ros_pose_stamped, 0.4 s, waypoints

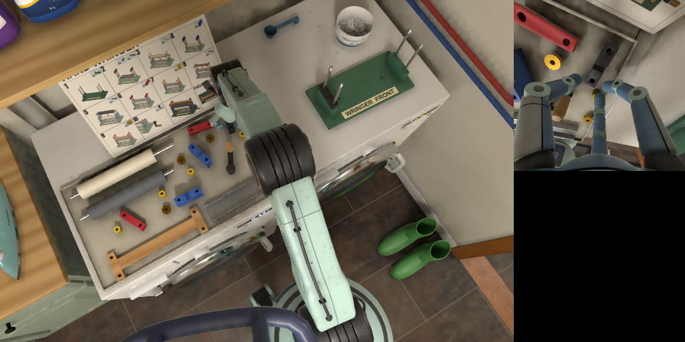R 568 -84 56, 0 0 -100, -17 -99 0, 28, tips 0 -38 146, 12 7 146, -12 7 147. Base. Camera 121 98 1125, 25 -14 -96, -50 -86 0
pose: {position: {x: 0.5677, y: -0.0837, z: 0.0561}, orientation: {x: -0.997, y: 0.083, z: 0.002, w: 0.001}}
gripper: {position: 0.0276}
thumb: {thumb_x: 0.0000, thumb_y: -0.0378, thumb_z: 0.1464}
index: {index_x: 0.0120, index_y: 0.0067, index_z: 0.1464}
middle: {middle_x: -0.0118, middle_y: 0.0074, middle_z: 0.1471}
base: {forward: 0.0000, left: 0.0000, turn_left: 0.000}

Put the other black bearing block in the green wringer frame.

pose: {position: {x: 0.5692, y: -0.0832, z: 0.0280}, orientation: {x: -0.997, y: 0.078, z: -0.002, w: -0.001}}
gripper: {position: 0.0275}
thumb: {thumb_x: 0.0000, thumb_y: -0.0386, thumb_z: 0.1464}
index: {index_x: 0.0120, index_y: 0.0073, index_z: 0.1469}
middle: {middle_x: -0.0124, middle_y: 0.0072, middle_z: 0.1471}
base: {forward: 0.0000, left: 0.0001, turn_left: 0.000}
